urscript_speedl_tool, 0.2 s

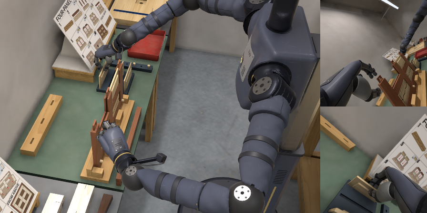R -194 1221 1449, -7 100 7, -98 -8 17, 2, tips 15 37 125, 23 55 125, 6 55 125, -10 43 56, -22 41 51. L -104 1012 861, -33 70 64, 32 72 -62, 35, tips 15 -22 125, 24 -72 126, 6 -72 125, -9 -40 66, -21 -39 60. Camera 2125, 4 71 71, 100 -5 0

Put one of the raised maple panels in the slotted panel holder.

speedl(in_tool([0.000, 0.002, -0.012, 0.00, 0.00, 0.00]), a=5) # right
rq_move(239) # right
set_thumb([0.000, -0.020, 0.004]) # right
set_index([0.001, 0.016, 0.003]) # right
set_middle([0.001, 0.016, 0.004]) # right
set_ring([0.000, 0.000, 0.000]) # right
set_little([0.000, 0.000, 0.000]) # right
speedl(in_tool([0.000, 0.000, 0.000, 0.00, 0.00, 0.00]), a=5) # left
rq_move(162) # left
set_thumb([0.000, 0.000, 0.000]) # left
set_index([0.000, 0.000, 0.000]) # left
set_middle([0.000, 0.000, 0.000]) # left
set_ring([0.000, 0.000, 0.000]) # left
set_little([0.000, 0.000, 0.000]) # left
